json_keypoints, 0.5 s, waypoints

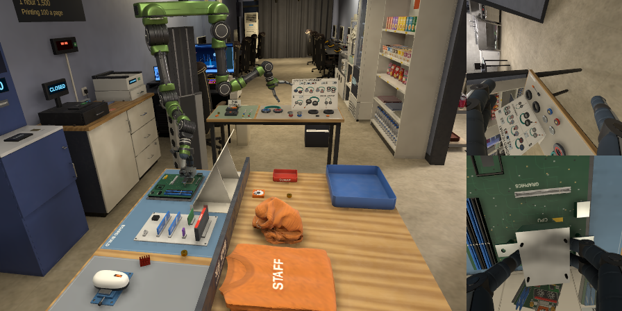R 555 -349 900, -1 1 -100, -70 71 2, 51, tips 0 -33 144, 12 35 146, -12 35 146. L 265 635 1122, 32 71 -62, -25 -57 -78, 126, tips 0 75 145, 12 -74 147, -12 -74 147. Base. Camera 1941 -994 1624, -76 52 -39, 58 81 -5
{"right": {"points": [556.4, -350.9, 1020.4, 580.1, -374.6, 899.9, 530.4, -324.3, 901.0], "thumb": [0.0, -32.9, 144.3], "index": [11.5, 34.9, 146.2], "middle": [-11.5, 34.9, 146.0]}, "left": {"points": [226.1, 549.3, 1196.8, 246.5, 593.7, 1065.1, 283.7, 676.3, 1179.7], "thumb": [0.0, 75.2, 145.4], "index": [11.5, -74.1, 146.5], "middle": [-11.5, -74.1, 146.5]}, "base": [0.0, 0.0, 0.000]}

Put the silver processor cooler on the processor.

{"right": {"points": [557.1, -352.5, 1002.4, 575.7, -370.1, 881.9, 536.2, -330.2, 883.0], "thumb": [0.0, 10.3, 125.2], "index": [11.5, -4.9, 130.3], "middle": [-11.5, -4.9, 130.1]}, "left": {"points": [226.0, 549.4, 1197.0, 246.3, 593.7, 1065.3, 283.6, 676.4, 1179.8]}}
